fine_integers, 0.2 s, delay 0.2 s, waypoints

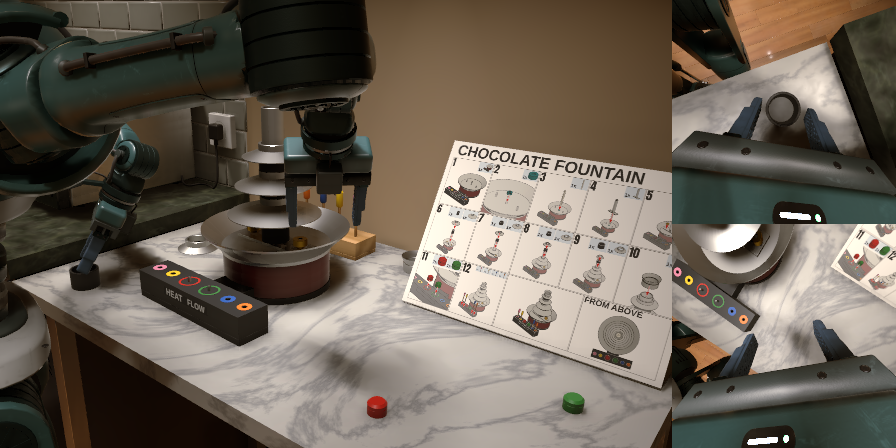R 413 -196 213, 21 36 -91, 86 -50 0, 78. L 190 247 52, -48 17 -86, 33 95 0, 60. Base. Camera -63 -882 487, 55 77 -32, 81 -58 1
41254,-19603,21327,-24956,-14322,-5446,7818,19015,24706,5151,-4325,-25821,-1220,5966,0,0,0

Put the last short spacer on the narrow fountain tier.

41264,-19617,21354,-24955,-14321,-5448,7818,18539,24942,3183,-4216,-25876,-1209,5966,-24,-8,0
